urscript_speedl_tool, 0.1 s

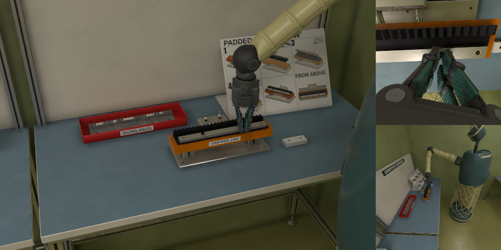R 173 822 1251, 2 100 0, 100 -2 -3, 8. Camera 936, 0 55 84, 100 1 0

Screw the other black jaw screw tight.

speedl(in_tool([0.000, -0.011, -0.001, 0.03, 0.02, 0.71]), a=5)
rq_move(255)
